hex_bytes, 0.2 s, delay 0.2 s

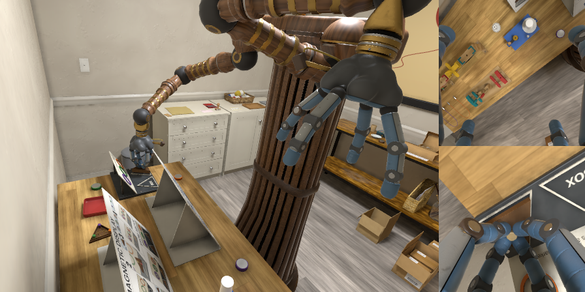R -359 706 1166, -3 100 3, -72 0 -69, 10, tips 0 -15 178, 16 0 178, 0 14 178, -14 0 178. L 221 190 399, -18 98 -11, -56 -1 83, 195, tips 0 110 179, 110 0 179, 0 -110 179, -110 0 179. Base. Camera 772, 4 43 90, 100 -10 0

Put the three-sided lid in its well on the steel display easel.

8267F280B800800800FFF800800800800800800800800800800800800800800800800800800000800800800800800800800800800800800800800800800
